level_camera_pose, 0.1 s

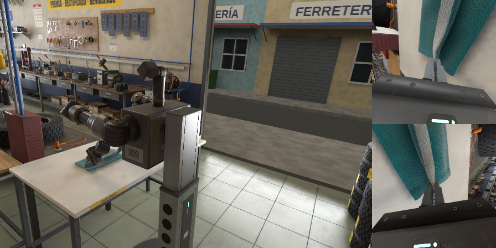R -439 707 1556, -60 70 39, -59 -71 38, 4. L -579 707 1340, -60 70 39, 59 72 -38, 4. Base. Camera 757, 2 29 96, 100 -7 0
R390677639440570539441429538004 L355677585440570539559572462004 B500500500

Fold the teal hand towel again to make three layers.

R391678639439569539442428538002 L356678585439569539558572463002
